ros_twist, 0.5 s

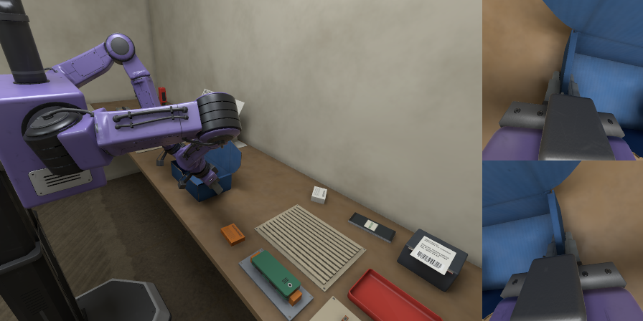R 497 -135 26, 54 -1 -84, -3 -100 0, 13. L 500 95 29, 54 0 -84, 0 -100 0, 15. Base. Camera 49 -768 563, 59 66 -46, 76 -65 5

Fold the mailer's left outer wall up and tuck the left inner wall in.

right_twist: {linear: {x: 0.002, y: 0.002, z: -0.002}, angular: {x: 0.00, y: 0.00, z: 0.01}}
right_gripper: {position: 0.004}
left_twist: {linear: {x: 0.000, y: 0.001, z: 0.001}, angular: {x: 0.00, y: -0.01, z: 0.00}}
left_gripper: {position: 0.010}
cmd_vel: {linear: {x: 0.000, y: 0.000}, angular: {z: 0.000}}
